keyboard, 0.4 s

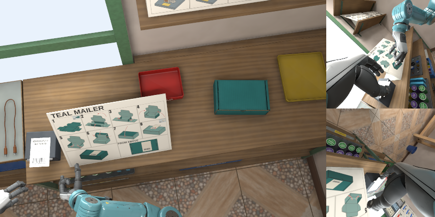R -345 1246 157, -23 35 91, -71 58 -40, 49, tips 15 3 124, 15 90 125, 6 43 74. L -501 1208 78, 28 91 32, -61 42 -67, 41, tips 15 -19 124, 21 -75 125, 4 -75 125. Base. Camera 2196, 0 95 31, 100 0 0

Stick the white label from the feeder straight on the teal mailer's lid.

R> a27 f10 s8 i8 q9 l11 x10 thumb 0 5 0 index 0 -5 0
